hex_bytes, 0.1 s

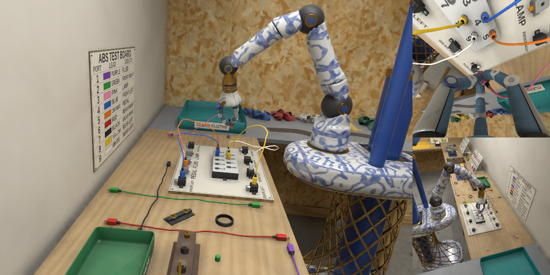R 135 338 1260, 16 96 25, -46 -15 88, 6, tips 0 -6 143, 13 4 146, -12 4 146. Base. Camera 516, 2 31 95, 100 -8 0

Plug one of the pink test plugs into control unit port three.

8FC6FD79879F82997BE6F8007F580C7F28037F48008027F4800800800
